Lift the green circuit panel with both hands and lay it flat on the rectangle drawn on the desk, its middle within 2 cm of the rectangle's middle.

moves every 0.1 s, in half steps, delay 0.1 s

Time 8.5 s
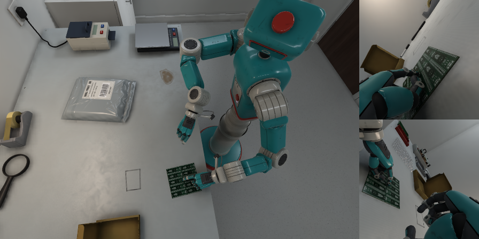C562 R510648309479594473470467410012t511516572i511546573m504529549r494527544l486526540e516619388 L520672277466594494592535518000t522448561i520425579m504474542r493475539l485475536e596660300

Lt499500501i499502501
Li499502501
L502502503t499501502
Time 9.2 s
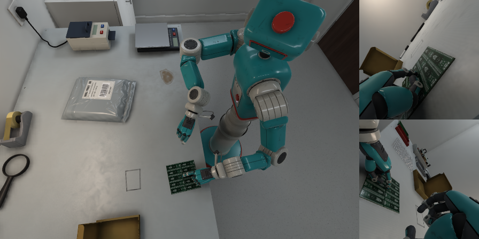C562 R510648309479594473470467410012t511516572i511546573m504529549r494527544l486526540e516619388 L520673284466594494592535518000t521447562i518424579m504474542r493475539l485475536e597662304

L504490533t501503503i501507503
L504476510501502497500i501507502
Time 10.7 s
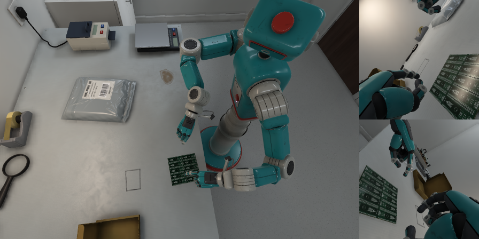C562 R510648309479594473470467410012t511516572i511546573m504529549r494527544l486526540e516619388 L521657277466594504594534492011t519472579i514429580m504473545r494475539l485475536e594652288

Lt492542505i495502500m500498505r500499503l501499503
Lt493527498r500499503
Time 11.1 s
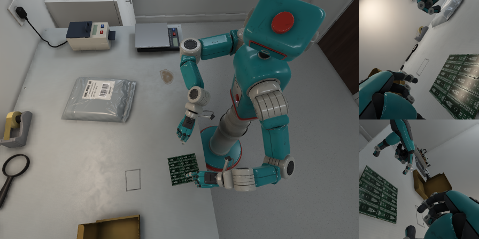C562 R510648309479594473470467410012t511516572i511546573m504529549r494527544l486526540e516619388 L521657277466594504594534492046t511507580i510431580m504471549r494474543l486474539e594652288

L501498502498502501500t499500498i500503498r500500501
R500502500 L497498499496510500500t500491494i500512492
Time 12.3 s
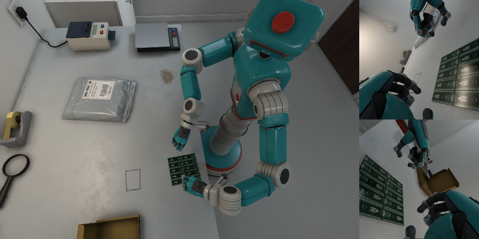C562 R506658303479594474466468411012t511516572i511546573m504529549r494527544l486526540e519627382 L512659272467594510580533449014t510487572i511455573m505471549r494474544l486474540e583646280

R497514495498502501500 L492506495496524500500t500496499i500503499m499500500r500500499l500500499
L496502500497514502500t500501501i499496501
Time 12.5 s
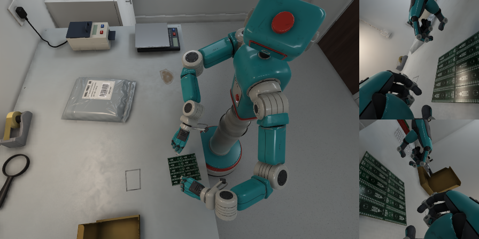C562 R505660302478594474466468412012t511516572i511546573m504529549r494527544l486526540e519628381 L511660271468594512574533441003t511479570i512461570m504471548r494474543l486474539e580644278

R501502502 L499500503498506501500m500500501l500500501
R502500503 Lr500500501
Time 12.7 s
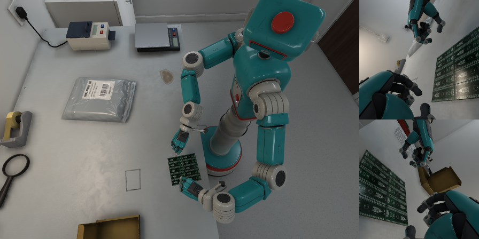C562 R505660302478594474466467412012t511516572i511546573m504529549r494527544l486526540e519628381 L511660271468594512573533440009t511483572i511455572m504471549r494474543l486474539e579644278

L504498502
R504502502 L504500502
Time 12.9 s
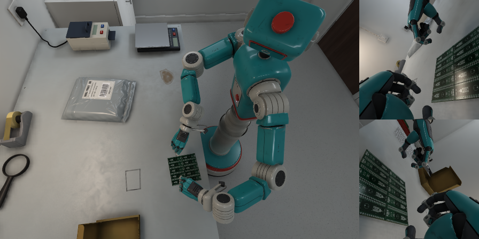C562 R505660302478594474466467412012t511516572i511546573m504529549r494527544l486526540e519628381 L511660271468594512573533440011t511484572i511454573m504471549r494474544l486474539e579644278

R504516500 L501516509
R505530497 L501532516
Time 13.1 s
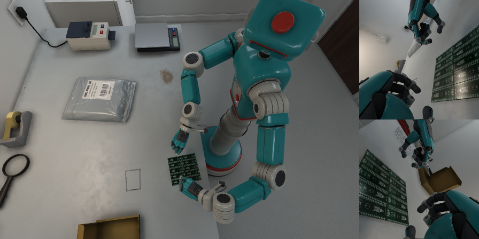C562 R505663301478594474465468412012t511516572i511546573m504529549r494527544l486526540e520629380 L511663272468594512573533440012t511484572i511454573m504471549r494474544l486474540e579645279

R504534495e514528484 L502536515
R504530495e516532488 L502530511
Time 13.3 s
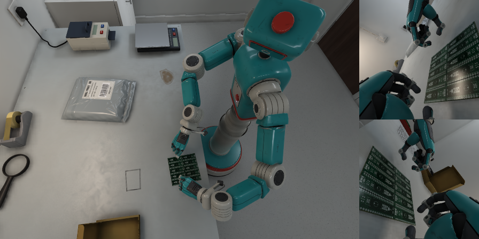C562 R505667300478594474466467412012t511516572i511546573m504529549r494527544l486526540e521632379 L511667273468594512573533440012t511484572i511454573m504471549r494474544l486474540e580647280

R503524498e513524491 L502522506
R503516501e508514495 L502516503
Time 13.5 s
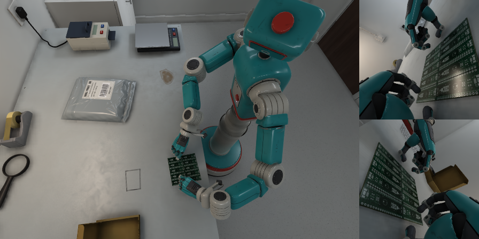C562 R506669300478594474466467412012t511516572i511546573m504529549r494527544l486526540e522635379 L510669274468594512573533440012t511484572i511454573m504471549r494474544l486474540e579648281

R504508502
hold
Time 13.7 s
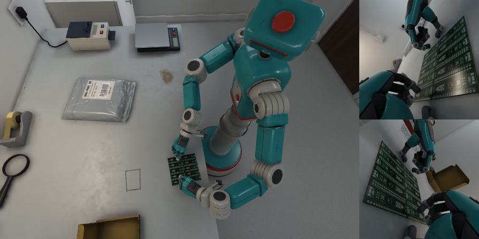C562 R506669300478594474466467412010t510517571i511546573m504529549r494527544l486526540e523635378 L511669274468594512573532440011t510483571i511454573m504471549r494474544l486474540e579648281

Rt501498501
Lt502502501
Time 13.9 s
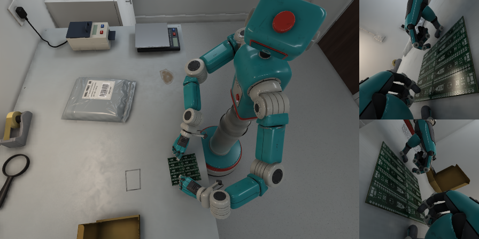C562 R506669300478594474466468412010t510517571i511546573m504529549r494527544l486526540e523635378 L511669274468594512573532440010t510483571i511454573m504471549r494474544l486474540e579648281

Rt502497501 L500504504
R502504492 L499504513t502503501
R504504483t503497502 L498502520
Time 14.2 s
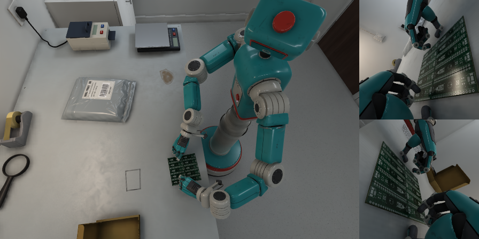C562 R506669300478594474466468412011t509517571i511546573m504529549r494527544l486526540e523635377 L511669274468594512573532440011t510484571i511454573m504471549r494474544l486474540e579648281

R504502481 L498502523t503502502
R506502484t504498502 L498502520
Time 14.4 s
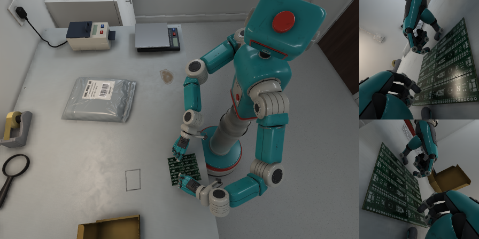C562 R506669298478594474466468412012t509516571i511546573m504529549r494527544l486526540e524634375 L510669276469594512573532439012t509485571i511454573m504471549r494474544l486474540e580648281

R505498490 L500498514
R503492493t507501502 L498490508t506498501
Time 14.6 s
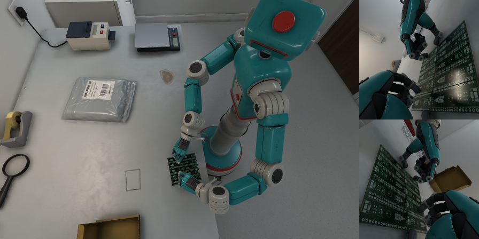C562 R507669297478594475466468412015t507513572i511546573m504529549r494527544l486526540e524634374 L510668277468594512573532439015t507488572i511454573m504471549r494474544l486474540e580648281

R497472495t508503501 L496470505t508497500
R491448496t508505500 L490446504t508495499
